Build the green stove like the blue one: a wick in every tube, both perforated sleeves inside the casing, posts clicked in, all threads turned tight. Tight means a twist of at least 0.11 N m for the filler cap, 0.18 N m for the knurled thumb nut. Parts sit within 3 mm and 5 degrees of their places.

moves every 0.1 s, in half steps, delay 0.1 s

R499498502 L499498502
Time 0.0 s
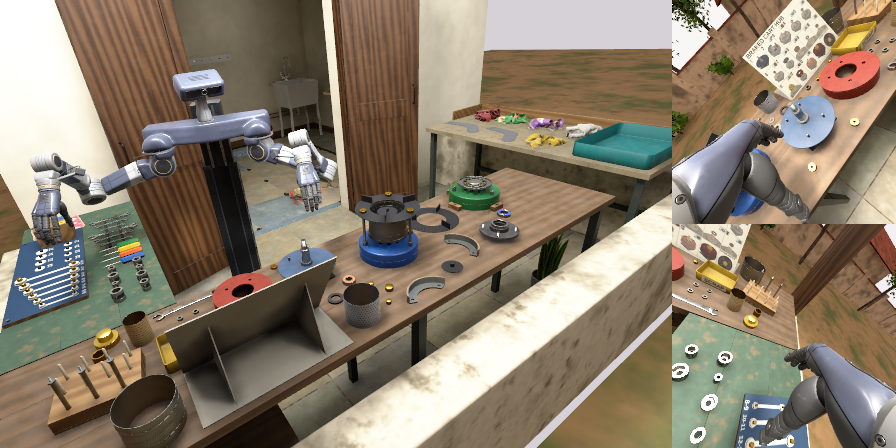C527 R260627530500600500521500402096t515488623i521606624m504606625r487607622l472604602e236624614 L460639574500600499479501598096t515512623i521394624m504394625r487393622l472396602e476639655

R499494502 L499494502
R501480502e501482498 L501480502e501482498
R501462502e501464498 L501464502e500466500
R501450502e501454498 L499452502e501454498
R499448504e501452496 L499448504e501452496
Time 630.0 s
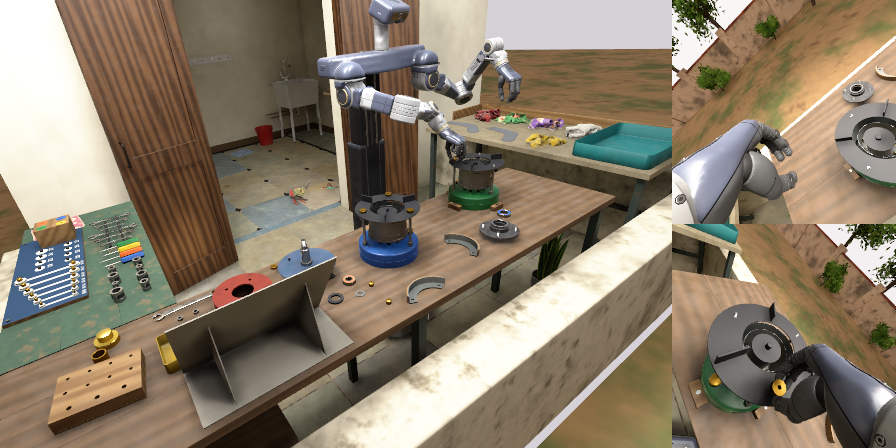C527 R620637652502600500590498456015t513530624i524562625m506557625r490543556l478542551e555568598 L681584682500600500453500588022t515472624i524435625m506435625r490459565l478461559e654588758

R495502497t504514496
R499502496
R501502496
R502502499
R503502503
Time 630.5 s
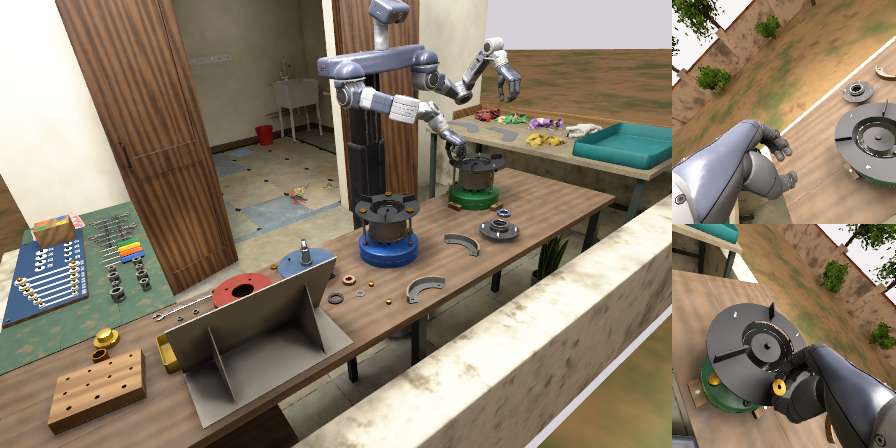C527 R620637651502600500590498456015t515529624i524561625m506557625r490543556l478542551e555568598 L680584682500600500453500588022t515472624i524435625m506435625r490459565l478461559e654588758

R500502506
R496502507
R492502506
R490502506
R491504502
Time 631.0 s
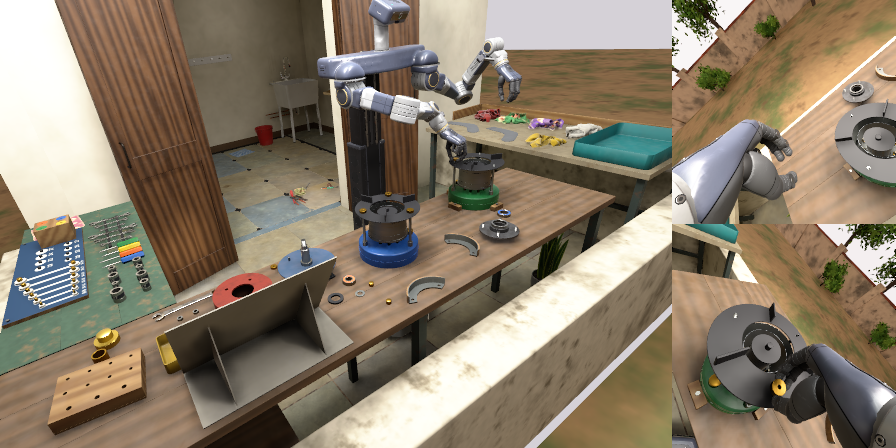C527 R620637652502600500590498456015t514530624i524562625m506557625r490543556l478542551e555568598 L681584682500600500453500588022t515472624i524435625m506435625r490459565l478461559e654588758

R494504498
R497504497
hold
hold
R497490497
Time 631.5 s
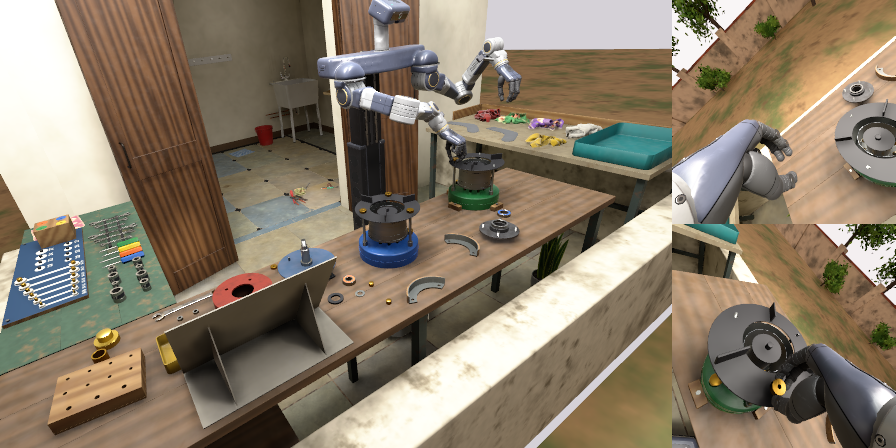C527 R620637652502600500590498456015t515530624i524562625m506557625r490543556l478542551e555568598 L681584682500600500453500588022t515472624i524435625m506435625r490459565l478461559e654588758

R497476495e497480495
R501470490
R502470486
R500482492
R499490496
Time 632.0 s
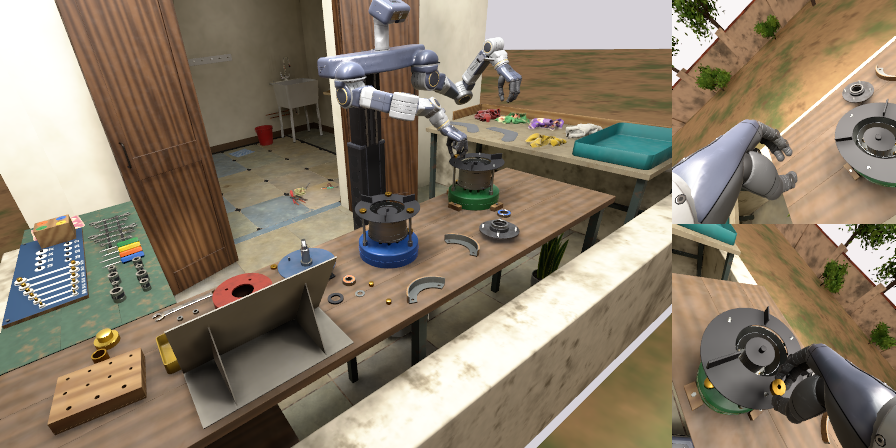C527 R621632649502600500590499456015t515530624i524562625m506557625r490543556l478542551e553564596 L681584682500600500453500588022t515472624i524435625m506435625r490459565l478461559e654587758

R498496499
hold
hold
hold
R494508507
R491518512
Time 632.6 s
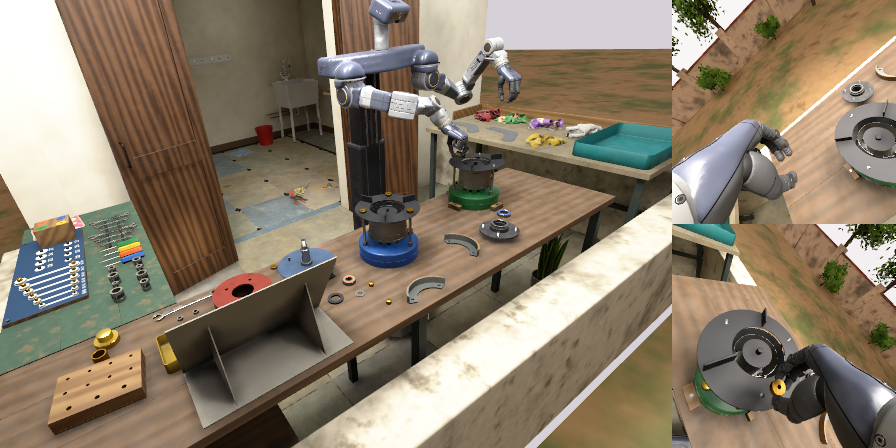C527 R621631649502600500590498456015t515530624i524562625m506557625r490543556l478542551e553565596 L681584682500600500453500588022t515472624i524435625m506435625r490459565l478461559e654587758

R490522514498500499500
R491522512
R494516507e509502506
R496510501e505496503
R499506498e500500500
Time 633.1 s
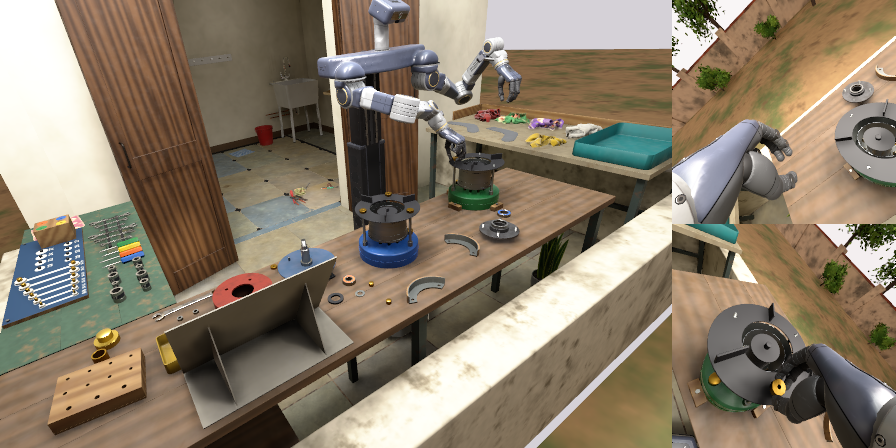C527 R619637652502600499590498456015t515530624i524562625m506557625r490543556l478542551e555567598 L681585682500600500453500588022t515472624i524435625m506435625r490459565l478461559e654588758

Re498504499
R496504499
R498506499499500502500
hold
hold
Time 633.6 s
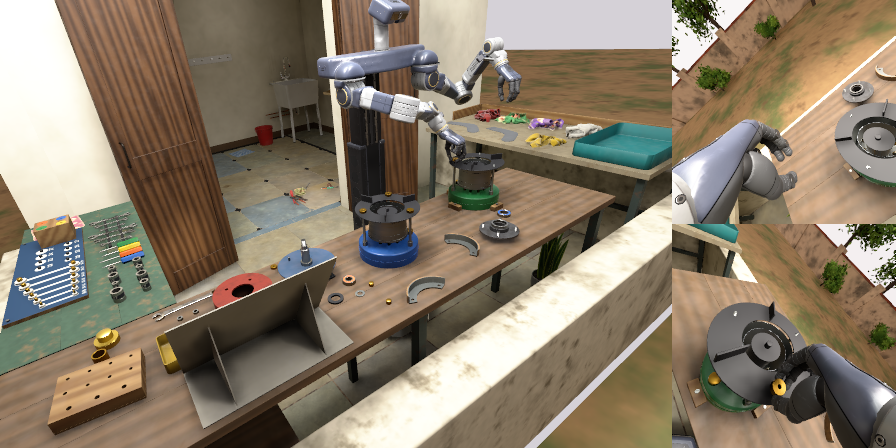C527 R620637652501600499590499456015t515530624i524562625m506557625r490543556l478542551e555567598 L680584682500600500453500588022t515472624i524435625m506435625r490459565l478461559e654587758

hold
R497504497
R497502497
R499502498
R500502500
